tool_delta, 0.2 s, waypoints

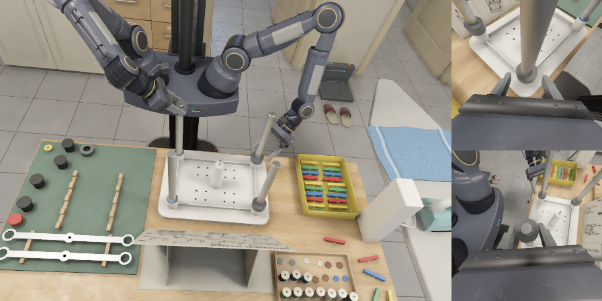R -56 748 740, 67 71 22, 31 -1 -95, 49. L 265 965 749, -55 71 -44, -62 0 79, 66. Base. Camera 1061, 10 79 61, 99 -13 0

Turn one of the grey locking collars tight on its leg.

R474500526500500500484 L504500515500500500494 B500500500
